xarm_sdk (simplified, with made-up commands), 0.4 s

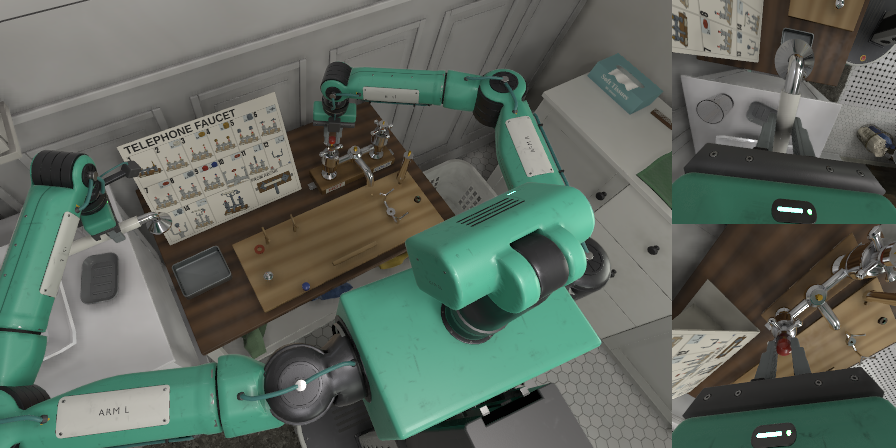R 683 -65 208, -1 0 -100, -39 -92 0, 20. L 506 498 343, 0 0 -100, -99 -13 0, 23. Base. Camera -6 270 1141, 41 -23 -88, -38 -92 7
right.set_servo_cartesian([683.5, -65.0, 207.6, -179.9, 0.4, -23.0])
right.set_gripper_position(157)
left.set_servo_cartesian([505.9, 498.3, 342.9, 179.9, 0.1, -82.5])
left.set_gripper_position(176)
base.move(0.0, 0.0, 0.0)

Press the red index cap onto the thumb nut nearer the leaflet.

right.set_servo_cartesian([683.6, -65.1, 197.2, -179.9, 0.5, -23.0])
right.set_gripper_position(0)
left.set_servo_cartesian([505.7, 498.2, 343.8, 179.9, 0.0, -82.5])
left.set_gripper_position(0)
